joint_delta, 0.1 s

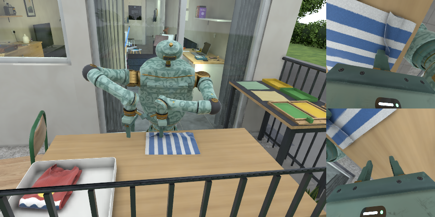R joints 134 44 -122 111 -99 89 -39, 497 -221 859, -6 -1 -100, 95 -31 -5, 49. L joints 95 5 -88 103 116 -115 49, 428 -47 796, 2 0 -100, -100 -6 -2, 0. Torso joints 176. Base. Camera 1443 -123 1461, -90 7 -43, 6 100 4

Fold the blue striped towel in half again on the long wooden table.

R477466514448515507569500
